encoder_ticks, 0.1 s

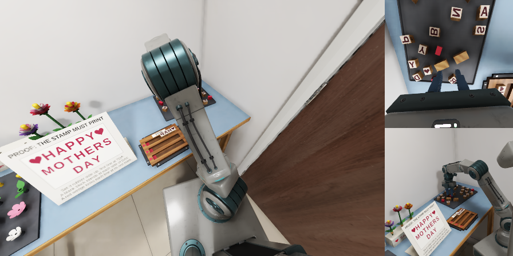R joints -34 29 -34 88 17 68 65, 585 88 72, -1 0 -100, -93 -36 1, 32. Torso joints 325. Camera -4 129 530, 59 -18 -79, -28 -96 0
1666,2377,1656,3053,2246,2827,2786,32,325

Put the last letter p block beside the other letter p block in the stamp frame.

1761,2476,1679,2888,2281,2890,2737,32,325
